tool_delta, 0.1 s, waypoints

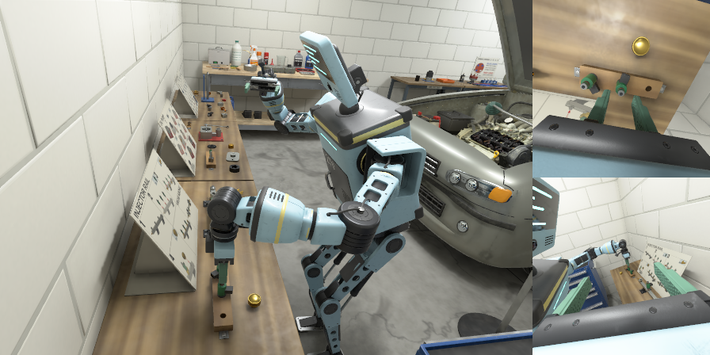R 3 292 1337, -10 9 -99, -99 1 10, 110. L -64 624 659, -1 100 0, 14 0 -99, 39. Base. Camera 729, 4 45 89, 100 -8 0

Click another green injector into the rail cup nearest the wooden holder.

R501500500500500500500 L498500550499501513500 B500499500
